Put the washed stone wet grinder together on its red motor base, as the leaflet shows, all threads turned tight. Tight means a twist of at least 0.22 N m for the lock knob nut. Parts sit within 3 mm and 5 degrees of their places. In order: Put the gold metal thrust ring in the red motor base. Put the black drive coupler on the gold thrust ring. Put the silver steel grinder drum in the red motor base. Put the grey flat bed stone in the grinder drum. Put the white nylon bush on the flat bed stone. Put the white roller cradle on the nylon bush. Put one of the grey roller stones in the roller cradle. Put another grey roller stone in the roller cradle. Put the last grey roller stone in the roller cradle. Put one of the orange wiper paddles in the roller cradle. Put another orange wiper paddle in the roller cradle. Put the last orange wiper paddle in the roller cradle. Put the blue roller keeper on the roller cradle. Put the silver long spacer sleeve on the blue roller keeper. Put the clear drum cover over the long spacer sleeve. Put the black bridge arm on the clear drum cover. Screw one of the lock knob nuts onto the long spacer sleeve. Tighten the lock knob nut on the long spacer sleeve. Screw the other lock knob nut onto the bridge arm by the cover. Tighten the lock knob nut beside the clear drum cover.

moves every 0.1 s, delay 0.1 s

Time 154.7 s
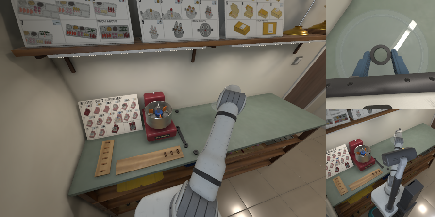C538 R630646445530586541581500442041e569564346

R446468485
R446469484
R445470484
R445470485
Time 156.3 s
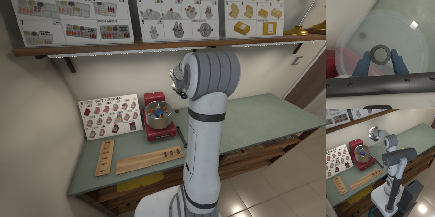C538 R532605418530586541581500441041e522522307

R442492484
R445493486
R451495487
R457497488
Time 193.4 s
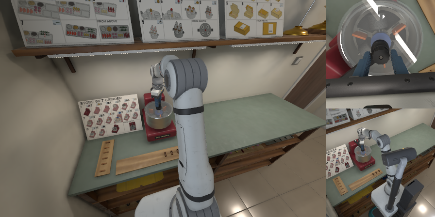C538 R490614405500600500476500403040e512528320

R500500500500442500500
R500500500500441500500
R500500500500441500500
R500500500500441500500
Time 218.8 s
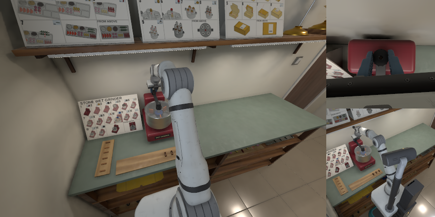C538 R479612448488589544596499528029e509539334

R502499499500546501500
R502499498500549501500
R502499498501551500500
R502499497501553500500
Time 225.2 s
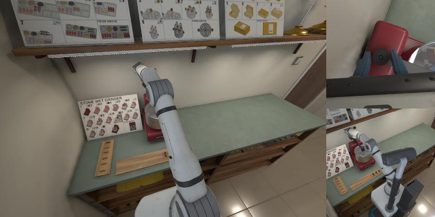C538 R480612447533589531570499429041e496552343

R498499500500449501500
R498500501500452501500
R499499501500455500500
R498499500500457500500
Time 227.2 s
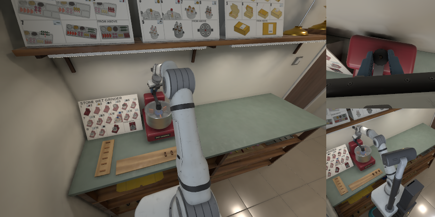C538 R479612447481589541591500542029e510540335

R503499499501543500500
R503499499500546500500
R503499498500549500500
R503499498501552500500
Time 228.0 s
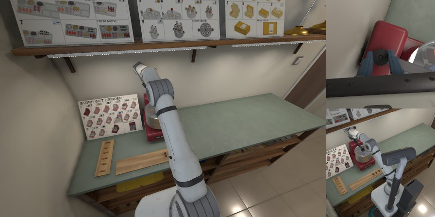C538 R480612446536589527560499420029e495555345

hold
hold
R500499499500500500500
hold
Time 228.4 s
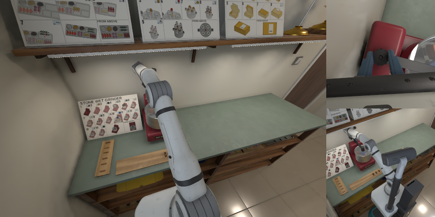C538 R480612447538589525557499418029e494557346

hold
hold
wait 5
R501499499500498500512
R501499498501493500500
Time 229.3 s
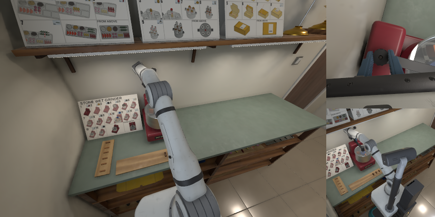C538 R480612447538589525557499418029e494557346

R501499499501476500500
R499499500500458500500
R498498500500450500500
R498499501500449500500
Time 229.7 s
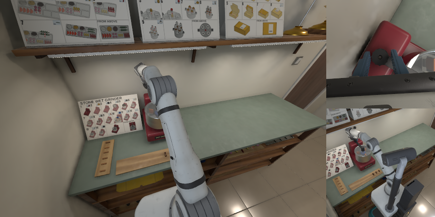C538 R480612447527589537582500442041e498547340

R498500501500452500500
R499499501500455500500
R499499500500457500500
R498500499500457500500
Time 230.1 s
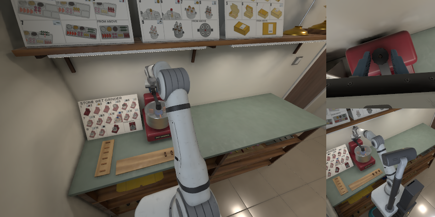C538 R479612447496589545599499511041e507539334

R498501499500457500500
R498500499499454500500
R498499499499450500500
R499500498500448500500
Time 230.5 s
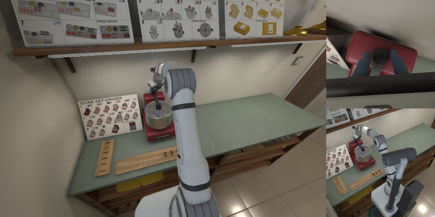C538 R478612447469589533572500569041e513542338

R499501498500448500479
R499501498500465500500
R500501499500489500500
R500498499500517500500
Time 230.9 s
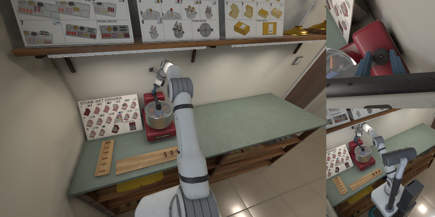C538 R478613446456589506512500599031e515555350

R501498500500540500500
R501498501501551500500
R502498501500552500500
R502498500500549500500
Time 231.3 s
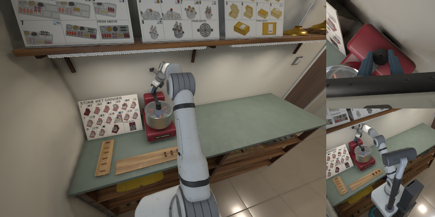C538 R478613447463589526556500583029e514545342

R503498500501546500500
R503498500501544501500
R503498499501543500500
R503498499501543500500
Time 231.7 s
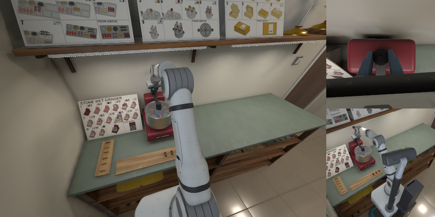C538 R479613447488589543596499527029e509539334

R503498498500545500500
R503499498500549500500
R504499497501552500500
R504499497501553500500
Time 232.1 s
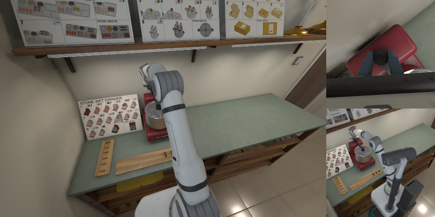C538 R480613447518589541592499460029e501544337

R503499497501540500500
R502499497501519500500
hold
hold
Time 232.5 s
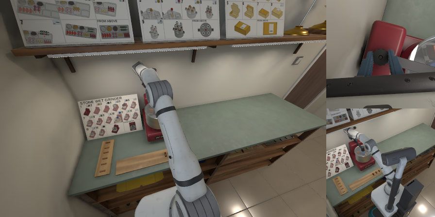C538 R480613446537589526557500418029e494556345

R501499499500500500500
hold
hold
hold
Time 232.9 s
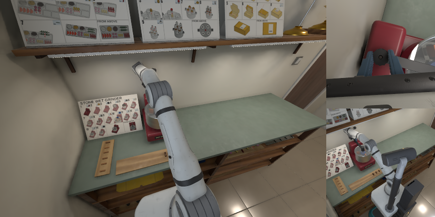C538 R480613447537589526557500418029e494557346

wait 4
R501499499500499500512
R502498498501494500500
R501498499501475500500
R499498500500457500500
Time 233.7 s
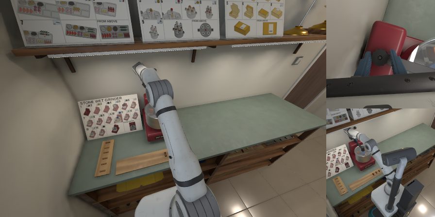C538 R481613447535589529564500423040e495555345

R498499500500450500500
R498499501500449500500
R498499501500452500500
R498499500500455500500
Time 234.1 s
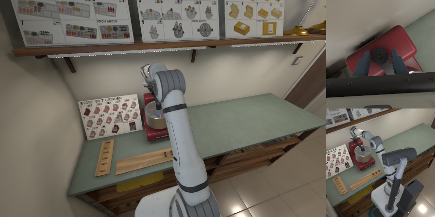C538 R480612447507589545599499486041e503541335

R498500500500457500500
R498500500500457500500
R499500499500457500500
R499500499499454500500
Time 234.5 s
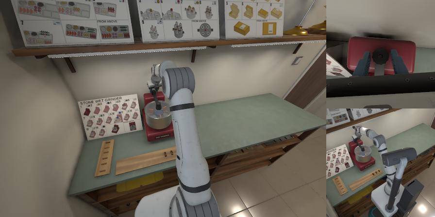C538 R479612447478589540587499549041e510539335

R498500499500450500500
R498501498500448500500
R499500497500448500479
R499500498500465500500
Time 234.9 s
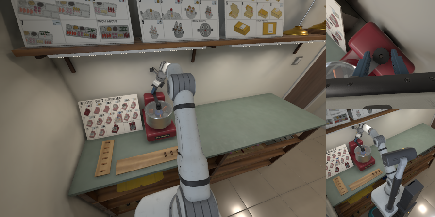C538 R478612446457589514531500595041e515548344

R500501499500489500500
R500499499500517500500
R500499500500540500500
R501499500500551500500
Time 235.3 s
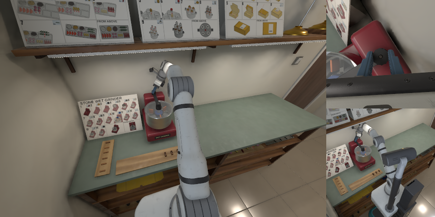C538 R478613446457589514530500595029e515552349

R502499500500552500500
R502498500500549500500
R503498500500546500500
R503498500500544501500
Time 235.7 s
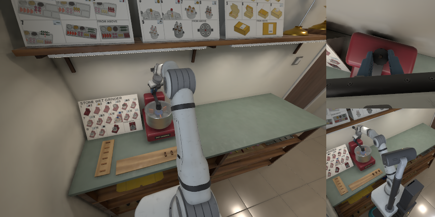C538 R479613447478589539587499550029e512540337

R503498499501543501500
R503498499501543501500
R503499499501546500500
R504499498500549500500
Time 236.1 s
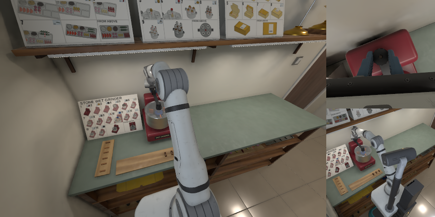C538 R480613447507589545599499487029e505540334

R504499498500551500500
R504499497501553500500
R504499497501540500500
R503499497501518500500
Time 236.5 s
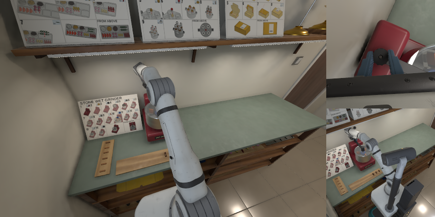C538 R480613446535589528564499423029e496552342

R503499497501505500500
hold
R501499499500500500500
hold
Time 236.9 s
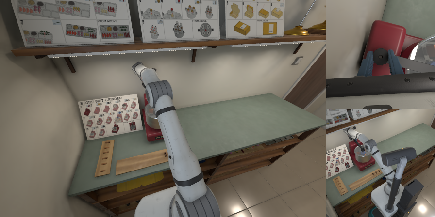C538 R480613446537589526557500418029e494556346

hold
hold
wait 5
R502499499500499500512
R502499498501494500500
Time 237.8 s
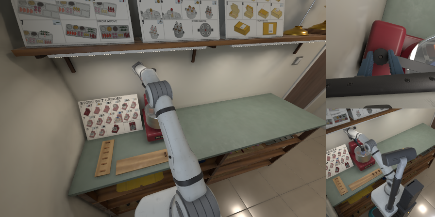C538 R480613447537589526557500418029e494556346

R502499499501475500500
R500498500500457500500
R498498500500449500500
R498499501500449500500
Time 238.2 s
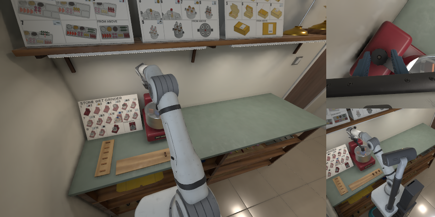C538 R480612447523589539587500451041e498547340

R498499501500452500500
R498499500500456500500
R498500499500457500500
R498500500500457500500
